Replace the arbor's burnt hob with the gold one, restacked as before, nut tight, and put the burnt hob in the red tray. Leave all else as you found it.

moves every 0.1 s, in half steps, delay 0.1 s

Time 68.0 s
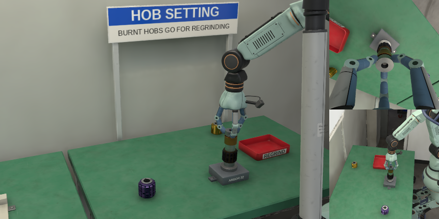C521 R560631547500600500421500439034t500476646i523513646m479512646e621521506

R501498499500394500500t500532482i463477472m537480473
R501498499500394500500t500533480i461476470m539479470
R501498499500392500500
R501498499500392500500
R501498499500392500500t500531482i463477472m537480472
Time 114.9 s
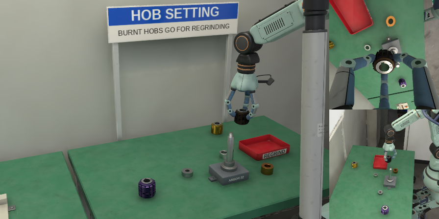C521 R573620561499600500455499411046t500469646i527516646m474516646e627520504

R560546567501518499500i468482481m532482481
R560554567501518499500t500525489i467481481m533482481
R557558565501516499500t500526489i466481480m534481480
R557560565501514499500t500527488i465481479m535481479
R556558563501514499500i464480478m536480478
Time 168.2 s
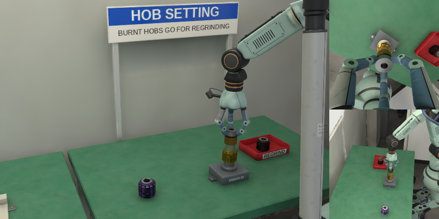C521 R560631546500600500594500535034t500475645i521513646m478512646e621521505

R500498500501586501500t500506498i491495497m509495497
R500498500501560501500t500499500i501500500m499500500
R500500500500510500500t500497500i502502500m497501500
R500500500500464500500t500497500i502502500m497501500
R500500500500426500500
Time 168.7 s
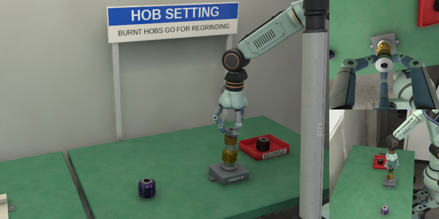C521 R560630546500600500596500473038t500473646i524514646m476513646e621521505

R500500500500402500500t500499500
R500500500500392500500
R500500500500390500500t500499500i502501500m499501500
R500500500500388500500t500498500m498502500
R500500500500390500500i502501500
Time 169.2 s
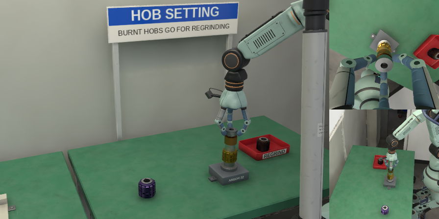C521 R560630546500600500582500558042t500471646i525515647m474514646e621521505

R500500500500390500500t500498501i502500500
R500500500500390500500
R500500500500392500500
R500500500500390500500
R500500500500390500500
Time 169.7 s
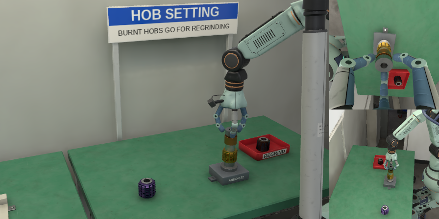C521 R560630546500600500482500598047t500468647i528516647m472516646e621521505

R500500500500390500500
R500500500500390500500
R500500500500390500500
R500500500500390500500
R500500500501390499500
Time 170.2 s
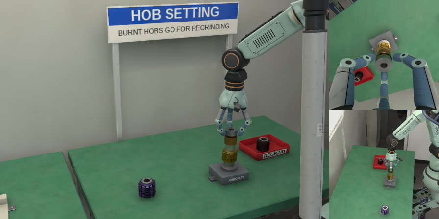C521 R560630546500600500410500543047t500468647i528516647m472516646e621521505

R500500500501390499500
R500500500500390500500
R500500500500390500500
R500500500500388500500
R500500500500390500500
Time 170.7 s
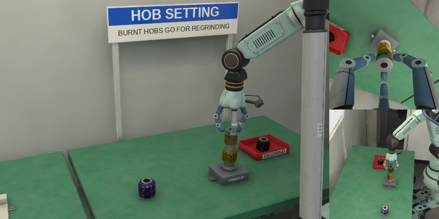C521 R560630546500600500424500436047t500468647i528516647m472516646e621521505

R500500500500390500500
R500500500500390500500
R500500500500390500500
R500500500500390500500
R500500500500392500500t500505500i496498500m504498500
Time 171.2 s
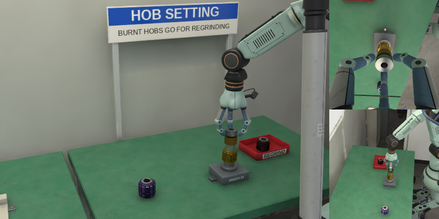C521 R560630546500600500506500400047t500468647i528516647m472516646e621521505

R500500500500414500500
R500500500500440500500t500505500i496498500m504498500
R500500500500468500500t500505500i496497500m504498500
Rt500506500i496497500m504498500
R500500500500498500500t500505498i494496498m505497498
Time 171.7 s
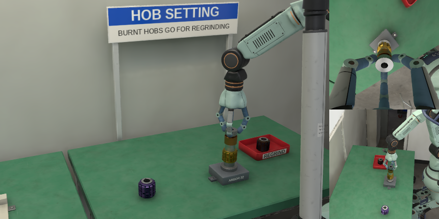C521 R560630546500600500569500427038t500474647i524514647m476514647e621521505

Rt500515493i482489491m518490491
Rt500524487i471483481m529484482
R500500500500504500500t500527485i468481478m532482479
R501500499500524500500t500526486i469481479m531482480
R501498499500548500500t500525487
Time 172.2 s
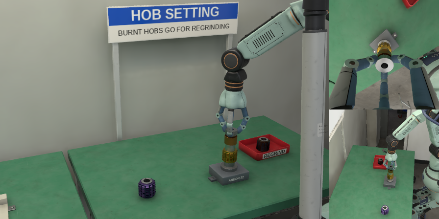C521 R560631546500600500567500426034t500476646i522513646m478513646e621521505

R501498499500576500500i469482480
R501500499500598500500
R501500499500610500500
R500498500500612500500
R499498499500610500500
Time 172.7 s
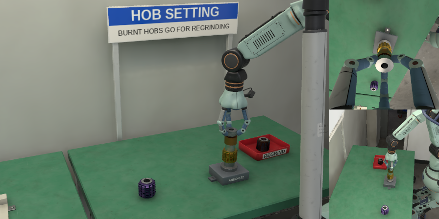C521 R560631546500600500501500400034t500476646i522513646m478513646e621521505

R499500499500610500500
R499500499500610500500
R499498499500610500500
R499498499500610500500
R499500499500610500500
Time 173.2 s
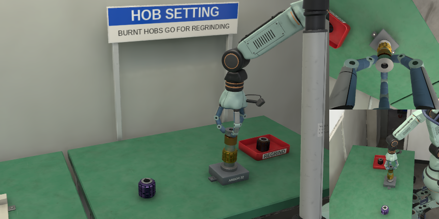C521 R560631546500600500409500458034t500476646i522513646m478513646e621521505

R497498500500610500500
R497498500500612500500
R497500500501610501500
R497498500501610501500
R497498500500610500500
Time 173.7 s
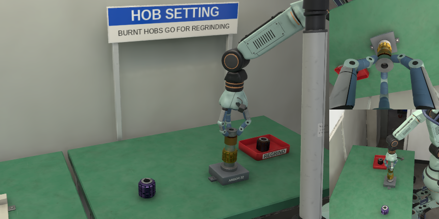C521 R560631546500600500418500557034t500476646i522513646m478513646e621521505

R499500501500610500500
R499498501501608501500
R499498501501610501500
R499500501499610501500
R499498501499612501500
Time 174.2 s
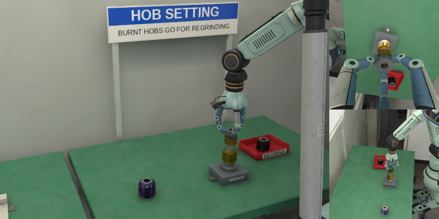C521 R560631546500600500496500600034t500476646i522513646m478513646e621521505

R499498501500610500500
R500500503500610500500
R500498503500610500500
R500498503500610500500
R501500501500612500500
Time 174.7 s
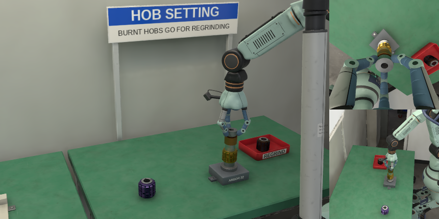C521 R560631546500600500584500554034t500476646i522513646m478513646e621521505

R501498501500608500500t500519491i475486486m524486487
R501498501500588500500t500507498i491495497m509495497
R501500501500558500500t500499500i501500500m499500500
R500500500500510500500t500497500i503501500m498501500
R500500500500462500500t500496500i504503500m496502500
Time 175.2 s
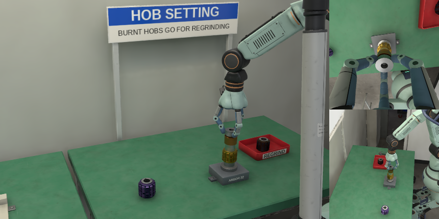C521 R560631546500600500596500471036t500474647i523513646m477513646e621521505

R500500500501424499500i503502500
R500500500501402499500t500498500
R500500500500394500500t500498500
R500500500500390500500t500498500i501500500
R500500500500390500500t500498500m500501500
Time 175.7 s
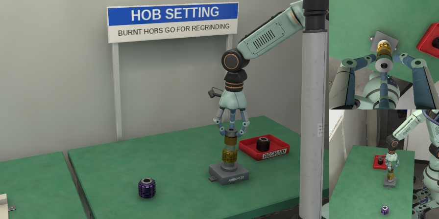C521 R560631546500600500592500539045t500470647i527516646m473515646e621521505

R500500500500390500500
R500500500500390500500m499501500
R500500500500392500500
R500500500500390500500
R500500500500388500500
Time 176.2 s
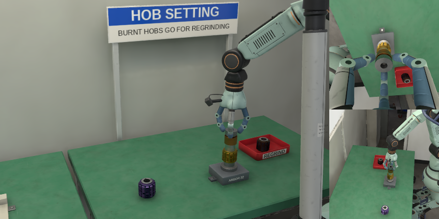C521 R560631546500600500502500600047t500468647i527516647m472516646e621521505

R500500500500390500500
R500500500500392500500
R500500500501392499500
R500500500501390499500
R500500500499390499500
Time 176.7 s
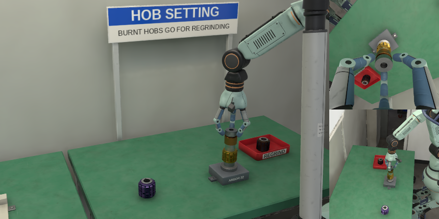C521 R560631546500600500415500553047t500468647i527516647m472516646e621521505

R500500500499388499500
R500500500500388500500
R500500500500390500500
R500500500500392500500
R500500500500392500500
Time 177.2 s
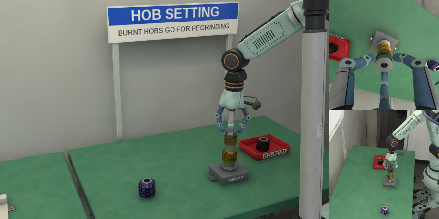C521 R560631546500600500412500452047t500468647i527516647m472516646e621521505

R500500500500390500500
R500500500500388500500
R500500500501390501500
R500500500501390501500
R500500500500390500500
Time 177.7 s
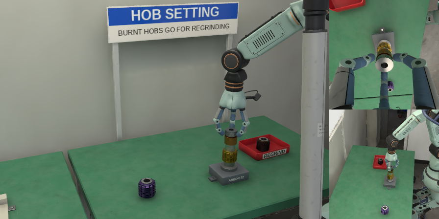C521 R560631546500600500486500401047t500468647i527516647m472516646e621521505

R500500500500394500500t500505500i496498500m504498500
R500500500500412500500
R500500500500436500500t500505500i496498500m504498500
R500500500500466500500t500505500i496498500m504497500
Rt500505500i500499500m504497500
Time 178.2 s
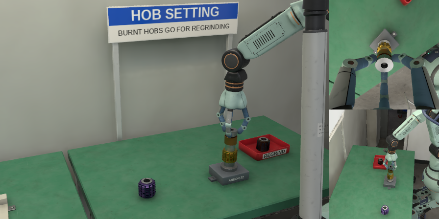C521 R560631546500600500566500425039t500473647i524514647m476514646e621521505

Rt500501500i499499500m501499500
Rt500511495i486491494m513493494
R500500500500504500500t500519491i476485487m523487487
R500500500500524500500t500519491i476486487m523487487
R500500500500548500500t500519491m523487487
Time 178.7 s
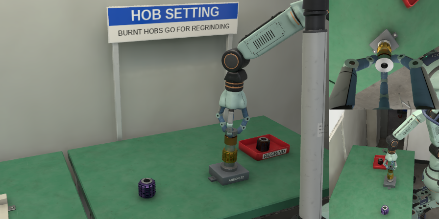C521 R560631546500600500567500426034t500476646i522513646m478513646e621521505

R500500500500576500500i476486486m523486487
R500500500500598500500t500519491i475486486
R500500500500608500500t500521490i473485484m525485485
R500500500500610500500t500523488i470483482m528483483
R500500500500610500500t500525487i468482480m530482481
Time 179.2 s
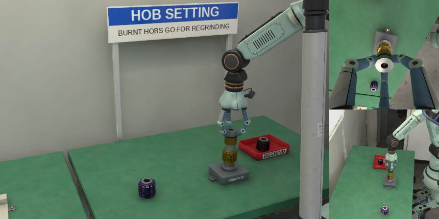C521 R560631546500600500491500400034t500476646i522513646m478513646e621521505

R500498500500612500500
R499498499500610500500i468482479
R499500499500610500500
R499498499500612500500
R499498499500610500500
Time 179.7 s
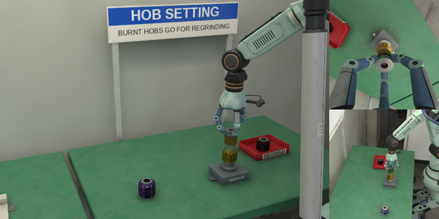C521 R560631546500600500414500448034t500476646i522513646m479513646e621521505

R499500499500610500500
R499498501501610501500
R499498501501610501500
R497498500499610501500
R499498501499610501500
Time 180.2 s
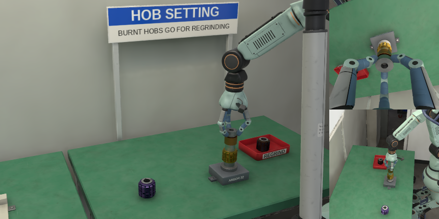C521 R560631546500600500418500557034t500476646i522513646m478513646e621521505

R499498501500610500500
R499498501500612500500
R499498501500612500500
R499498501500610500500
R499498501501610501500
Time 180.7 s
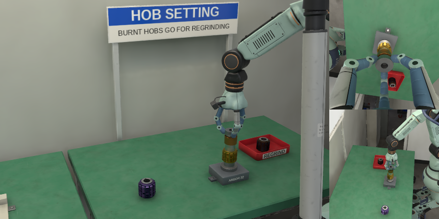C521 R560631546500600499497501600034t500476646i522513646m478513646e621521506

R499498501501610501500
R500498503500612500500
R500498503500610500500
R500498503500612500500
R501498501500610500500
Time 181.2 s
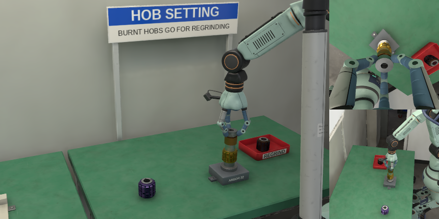C521 R560631546500600500585500553034t500476646i522513646m478513646e621521505

R501498501500606500500t500520491i475487486m523486487
R501498501500586500500t500507498i491495497m508495497
R501498501500558500500t500499500i501500500m499500500
R500500500500514500500t500497500i503501500m498501500
R500500500500468500500t500496500i504502500m497502500
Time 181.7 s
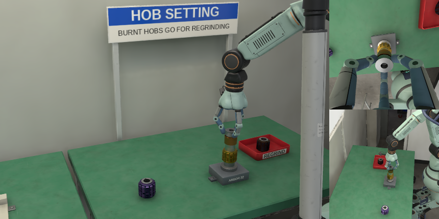C521 R560631546500600500596500471037t500474647i523513647m476514646e621521505

R500500500500430500500
R500500500500408500500t500498500
R500500500501400499500t500498500
R500500500501400499500i501501500
R500500500500398500500t500498500m499501500
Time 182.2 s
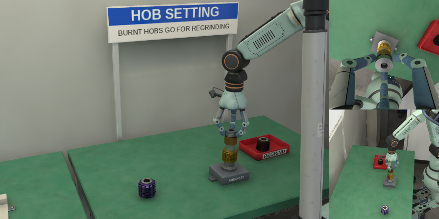C521 R560631546500600500594500534044t500470647i526515647m474515646e621521505

R500500500500398500500
R500500500500396500500
R500500500500398500500m499500500
R500500500500400500500
R500500500500400500500
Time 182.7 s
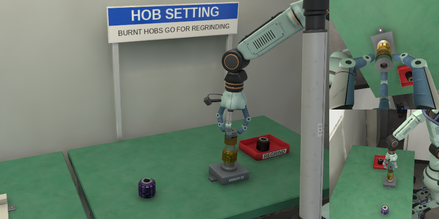C521 R560631546500600500516500599047t500468647i527516647m473516646e621521505

R500500500499398499500
R500500500499398499500
R500500500500398500500
R500500500500400500500
R500500500500400500500
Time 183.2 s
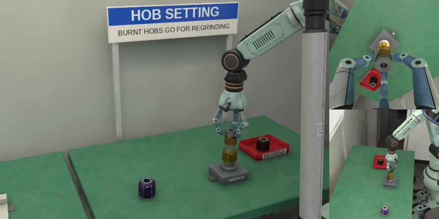C521 R560631546500600500435500576047t500468647i527516647m472516646e621521505

R500500500500398500500
R500500500500398500500
R500500500500398500500
R500500500500398500500
R500500500500398500500
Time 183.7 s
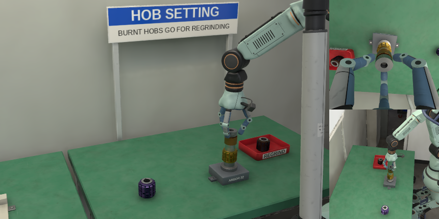C521 R560631546500600500400500490047t500468647i527516647m472516646e621521506

R500500500500398500500
R500500500500400500500t500505500i496497500m504498500
R500500500500422500500
R500500500501444501500t500505500i496497500
R500500500501468501500t500505500i498499500m504498500
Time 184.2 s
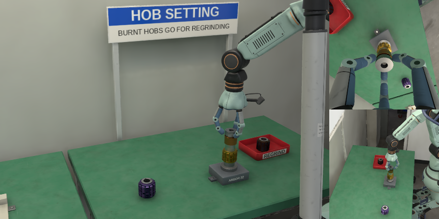C521 R560631546500600500450500414040t500472647i525514647m475514646e621521505

Rt500500499i500500499m504498500
Rt500502499i498499499m501499499
Rt500511496i485491494m513493495
R500500500500504500500t500520492i475485488m522487488
R500500500500522500500t500526487i468481480m530483481
